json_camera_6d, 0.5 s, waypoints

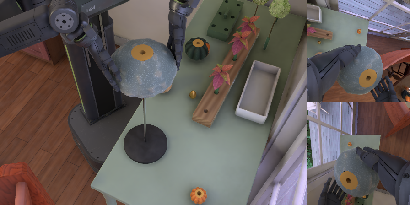R -68 -112 906, 91 1 42, -23 85 47, 34, tips 51 78 71, 28 120 82, 4 130 84, -19 124 78, -41 101 73. L 10 -139 925, -78 63 -3, -46 -60 -65, 34, tips 50 -78 71, 28 -119 83, 5 -131 83, -19 -125 77, -41 -103 71. Base. Camera 1179, 0 -58 -82
{"right": {"position": [-0.068, -0.112, 0.906], "rotation": [0.353, 0.521, -0.777, -0.231, 0.853, 0.467], "gripper": 0.034, "thumb": [0.051, 0.078, 0.071], "index": [0.028, 0.120, 0.082], "middle": [0.004, 0.130, 0.084], "ring": [-0.019, 0.124, 0.078], "little": [-0.041, 0.101, 0.073]}, "left": {"position": [0.010, -0.139, 0.925], "rotation": [0.431, 0.493, -0.756, -0.462, -0.599, -0.654], "gripper": 0.034, "thumb": [0.050, -0.078, 0.071], "index": [0.028, -0.119, 0.083], "middle": [0.005, -0.131, 0.083], "ring": [-0.019, -0.125, 0.077], "little": [-0.041, -0.103, 0.071]}, "base": [0.000, 0.000, 0.000]}

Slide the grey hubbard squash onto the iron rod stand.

{"right": {"position": [-0.061, -0.005, 1.065], "rotation": [0.340, 0.525, -0.780, -0.194, 0.851, 0.488], "gripper": 0.019, "thumb": [0.050, 0.079, 0.071], "index": [0.028, 0.116, 0.086], "middle": [0.005, 0.126, 0.089], "ring": [-0.018, 0.114, 0.090], "little": [-0.039, 0.095, 0.078]}, "left": {"position": [0.000, -0.026, 1.081], "rotation": [0.442, 0.490, -0.752, -0.427, -0.622, -0.656], "gripper": 0.019, "thumb": [0.050, -0.078, 0.071], "index": [0.028, -0.117, 0.085], "middle": [0.004, -0.122, 0.093], "ring": [-0.019, -0.120, 0.083], "little": [-0.041, -0.100, 0.074]}, "base": [0.000, 0.000, 0.000]}
